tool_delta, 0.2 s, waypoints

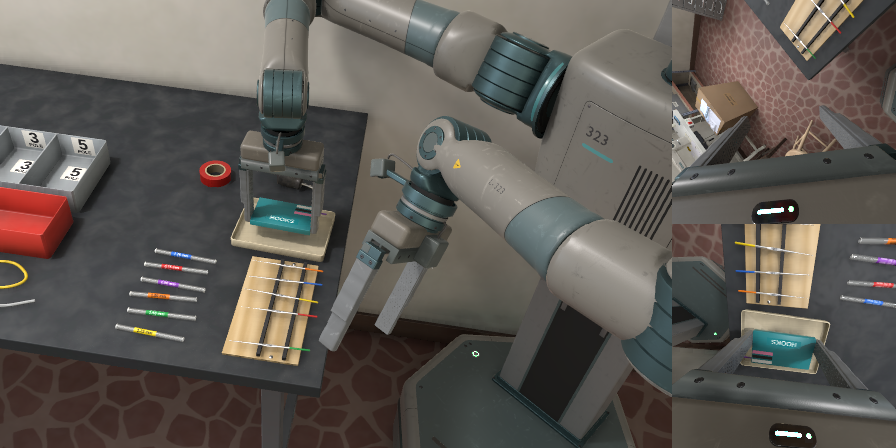R -40 796 855, 1 100 1, -98 1 19, 109. L 80 676 523, -36 85 -39, 58 53 62, 128. Camera 844, 5 68 73, 100 -7 0

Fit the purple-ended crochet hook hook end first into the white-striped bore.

R500500509499501500490 L500500500
